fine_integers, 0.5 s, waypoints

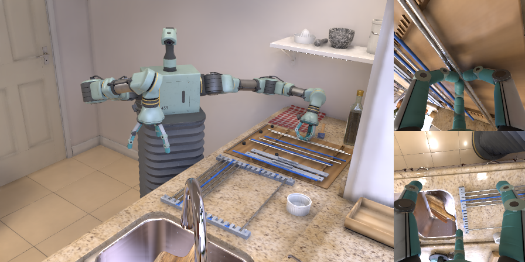R 548 -176 491, 0 0 -100, -5 100 0, 142, tips 0 -82 147, 71 41 147, -71 41 147. L 260 656 273, 29 -37 -88, -54 70 -47, 7, tips 0 16 132, 8 -5 132, -8 -5 132. Base. Camera 1805 -366 1128, -87 25 -42, 27 96 2
54780,-17571,49129,-791,31400,66,14210,0,-8183,14668,7072,4082,14673,-7071,4081,14674,26041,65576,27254,-9370,27517,-6879,729,0,1587,13242,814,-465,13248,-837,-489,13240,0,0,0

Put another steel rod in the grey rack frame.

54789,-17565,49133,-788,31401,64,14210,0,-8180,14669,7067,4080,14675,-7068,4079,14675,26060,65588,27280,-9367,27523,-6867,0,0,1246,13045,431,-231,12927,-284,-187,12941,-2,21,3
